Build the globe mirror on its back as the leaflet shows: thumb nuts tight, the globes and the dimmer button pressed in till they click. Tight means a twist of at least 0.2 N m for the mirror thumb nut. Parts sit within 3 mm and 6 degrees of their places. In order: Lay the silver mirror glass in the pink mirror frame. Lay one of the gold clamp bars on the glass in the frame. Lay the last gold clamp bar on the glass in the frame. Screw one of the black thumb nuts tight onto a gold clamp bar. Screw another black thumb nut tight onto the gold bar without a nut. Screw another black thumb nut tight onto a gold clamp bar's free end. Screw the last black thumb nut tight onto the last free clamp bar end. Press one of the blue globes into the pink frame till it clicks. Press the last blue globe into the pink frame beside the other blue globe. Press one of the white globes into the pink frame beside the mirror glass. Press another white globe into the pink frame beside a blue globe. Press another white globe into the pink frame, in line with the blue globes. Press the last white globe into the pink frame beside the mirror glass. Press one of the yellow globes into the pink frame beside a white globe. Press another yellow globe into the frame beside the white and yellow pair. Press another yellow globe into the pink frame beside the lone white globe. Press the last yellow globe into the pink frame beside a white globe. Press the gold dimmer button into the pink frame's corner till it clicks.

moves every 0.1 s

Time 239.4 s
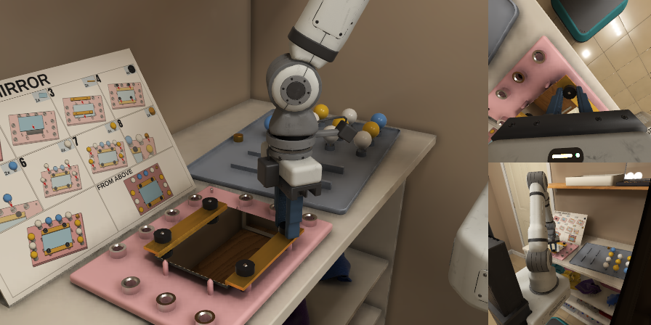C524 R515606419500600500530500405026e565469421

R500501500500515500500
hold
hold
hold
R501499500500477500500
R501499500500454500500
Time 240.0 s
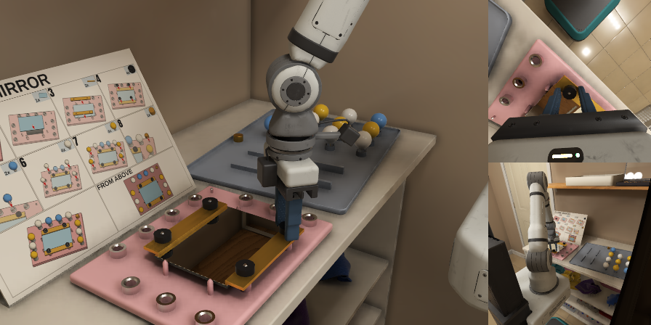C524 R515606419500600500534500406034e565469421

R500500500500441500500
R500500500500440500500
R500500500500441500500
R500499500500441500500
R500500500500441500500
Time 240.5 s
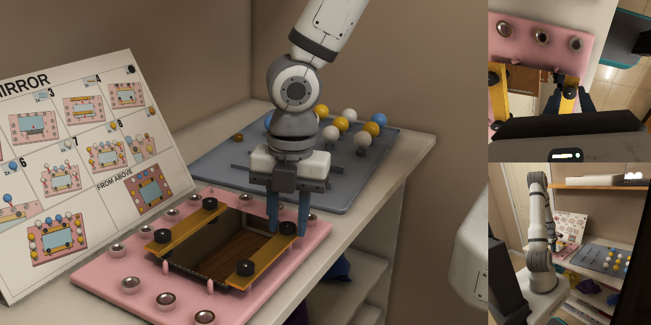C524 R515606419500600500598500482034e565469421

R500500500500441500500
R500500500500441500500
R500499500500441500500
R500499500500441500500
R500500500500440500500
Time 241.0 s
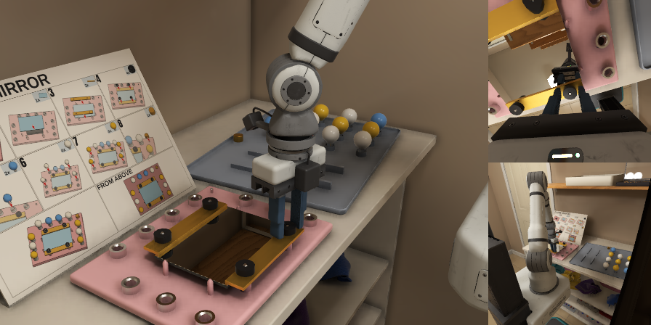C524 R515606419500600500573500568034e566469421

R500500500500440500500
R500500500500441500500
R500499500500441500500
R501500500500441500500
R500500500500441500500
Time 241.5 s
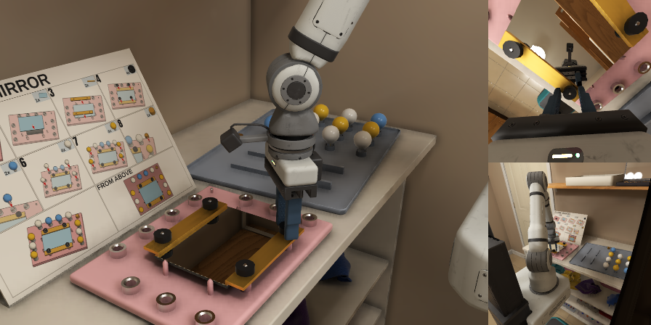C524 R515606419500600500468500595034e566469421

R500500500500441500500
R500499500500441500500
R500500500500441500500
R500500500500441500500
R500500500500440500500
